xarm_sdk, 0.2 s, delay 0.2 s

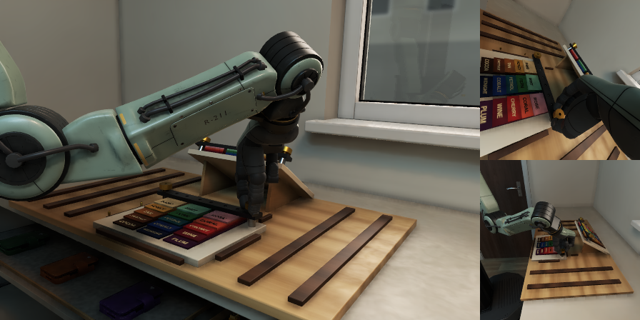R 468 -348 70, 0 0 -100, 89 46 0, 17, tips 20 39 148, 30 74 149, 8 75 149, -13 48 77. Camera -166 -533 277, 93 31 -20, 32 -95 3
arm.set_servo_cartesian([468.2, -348.4, 70.5, 180.0, -0.1, 117.6])
arm.set_gripper_position(123)
arm.move_thumb(20.3, 38.6, 147.6)
arm.move_index(30.2, 73.9, 148.7)
arm.move_middle(8.1, 74.8, 148.6)
arm.move_ring(-13.3, 48.1, 76.5)

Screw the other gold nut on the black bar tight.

arm.set_servo_cartesian([469.5, -346.9, 71.6, 180.0, -0.3, 78.0])
arm.set_gripper_position(7)
arm.move_thumb(22.0, 61.4, 139.8)
arm.move_index(28.8, 64.8, 146.3)
arm.move_middle(6.9, 63.4, 143.8)
arm.move_ring(-13.3, 48.6, 71.6)
